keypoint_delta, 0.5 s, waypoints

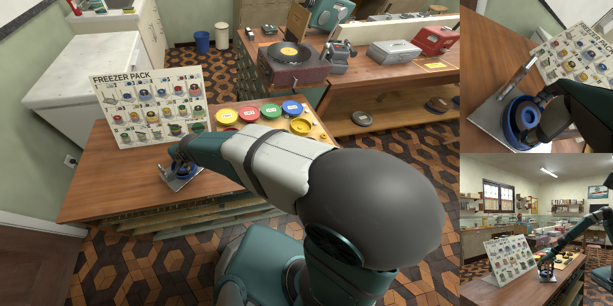R -188 554 321, 0 100 0, -71 0 70, 66, tips 15 5 124, 21 85 126, 4 85 125. Base. Head 30 56. Camera 1421, 0 83 56, 100 0 0

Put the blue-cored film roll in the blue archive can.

R501481500485501513512501487t500511500i500491500m500491500 B500500500
